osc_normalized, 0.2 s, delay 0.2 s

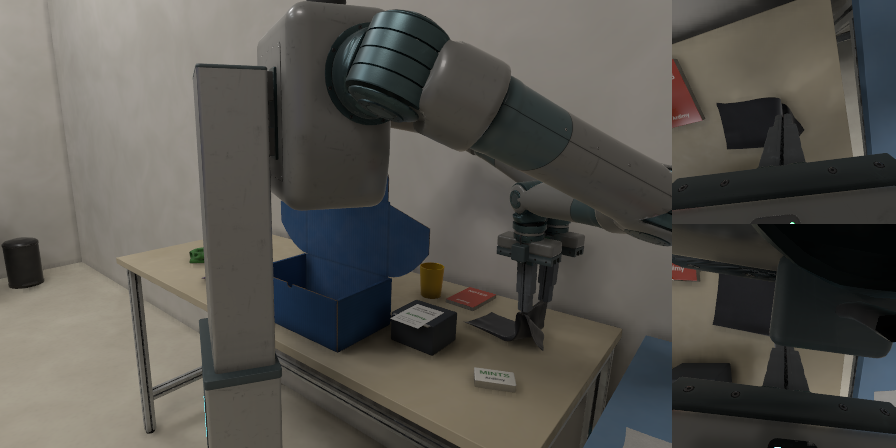R 546 16 108, 8 2 -100, 35 -94 1, 2. L 634 47 108, -1 0 -100, 35 -94 0, 2. Base. Camera -181 -764 528, 31 92 -23, 95 -32 0

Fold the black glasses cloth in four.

[-0.010, -0.022, -0.064, 0.007, -0.002, 0.000, 0.97, -0.001, -0.028, -0.063, -0.007, 0.003, -0.007, 0.98, 0.000, 0.000, 0.000]
